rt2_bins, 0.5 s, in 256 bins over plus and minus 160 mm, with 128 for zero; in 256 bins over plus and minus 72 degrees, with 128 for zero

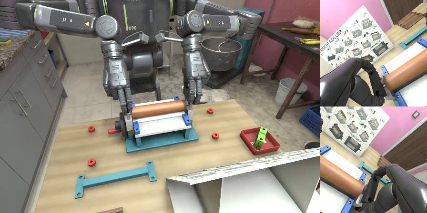R 487 -121 1062, 0 0 -100, 100 0 0, 67, tips 15 6 125, 24 88 126, 6 88 125, -10 43 56, -22 42 51. L 491 99 1061, 0 0 -100, -100 3 0, 67, tips 15 -6 124, 23 -88 125, 6 -88 125, -10 -43 56, -22 -42 51. Base. Camera 966 -112 1429, -75 17 -64, 23 97 -1

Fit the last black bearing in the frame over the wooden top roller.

0 128 128 118 128 128 128 116 128 128 128 128 128 128 128 128 128 128 128 128 128 128 128 128 128 117 128 128 128 118 128 128 128 128 128 128 128 128 128 128 128 128 128 128 128 128 128 128
